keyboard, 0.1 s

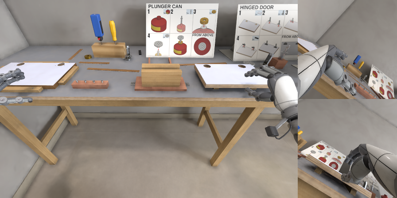R 371 266 403, -12 42 90, -6 -91 41, 39, tips 14 23 134, 25 78 135, 6 78 135, -11 79 131. L -442 259 373, 79 3 61, 55 40 -73, 104, tips 9 10 133, 25 -112 135, 7 -113 135, -11 -113 131. Base. Camera 334, 0 65 76, 100 0 0

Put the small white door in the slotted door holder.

R> f4
